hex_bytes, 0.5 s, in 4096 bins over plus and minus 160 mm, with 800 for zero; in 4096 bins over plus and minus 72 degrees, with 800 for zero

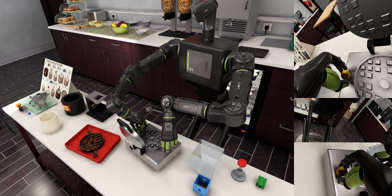R -105 742 823, 2 100 -2, 100 -1 7, 22, tips 15 29 124, 24 66 126, 6 65 125, -10 40 66, -21 39 60. L 36 737 677, 0 100 -1, 13 1 99, 23, tips 15 -27 125, 24 -65 125, 6 -65 126, -10 -40 66, -21 -39 60. Base. Camera 1626, -4 54 84, 100 8 0

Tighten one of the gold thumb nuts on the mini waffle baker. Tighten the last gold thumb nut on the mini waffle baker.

8137F67F280E7FFDF4F3C8198B87CD7F37A37E87FF7AC7DF8038027CC8088087CE7F57F781A7F07FEDF5F1780C7567D17F384D7E57F98417E08018017BB80B7F97D1800800800
